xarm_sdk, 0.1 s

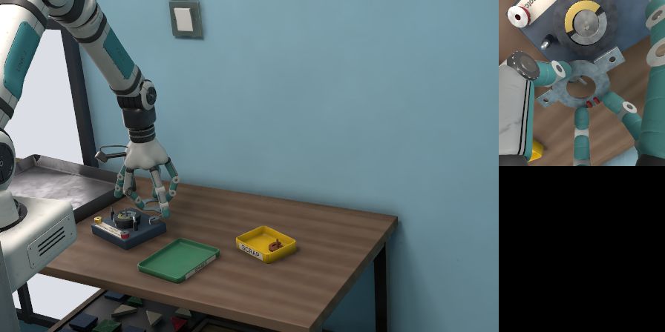R 597 3 85, 1 0 -100, 91 -41 1, 49, tips 0 -32 146, 91 -29 145, 19 26 147, -20 27 146, -89 -29 145. Camera -876 -909 852, 84 38 -38, 38 -92 -8
arm.set_servo_cartesian([596.9, 2.7, 84.5, 179.4, -0.1, 66.0])
arm.set_gripper_position(264)
arm.move_thumb(0.0, -31.5, 146.0)
arm.move_index(90.7, -29.3, 144.7)
arm.move_middle(19.2, 26.5, 146.5)
arm.move_ring(-19.8, 27.0, 146.3)
arm.move_little(-89.1, -28.7, 144.8)

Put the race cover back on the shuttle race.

arm.set_servo_cartesian([577.6, 43.5, 93.6, 180.0, 0.0, 66.1])
arm.set_gripper_position(186)
arm.move_thumb(0.0, -20.5, 141.2)
arm.move_index(89.8, -28.8, 145.2)
arm.move_middle(12.4, 17.6, 142.4)
arm.move_ring(-13.6, 18.2, 142.2)
arm.move_little(-90.1, -28.9, 144.6)
